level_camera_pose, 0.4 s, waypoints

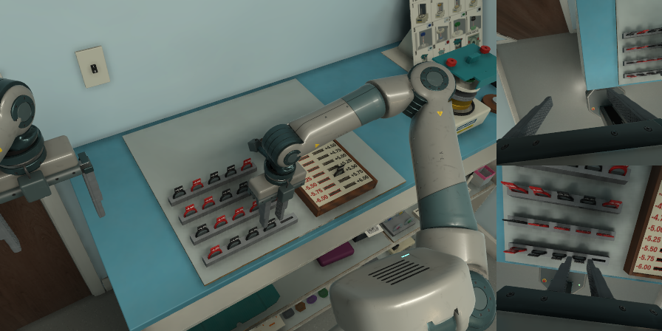R 102 843 587, 0 100 0, 86 0 52, 36. L -293 591 384, 0 100 0, 85 0 53, 128. Base. Camera 917, 4 74 67, 100 -5 0
R526711397500600500586500552036 L427648346500600500585500553128 B500500500

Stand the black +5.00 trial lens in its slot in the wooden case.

R525714397500600500586500552036
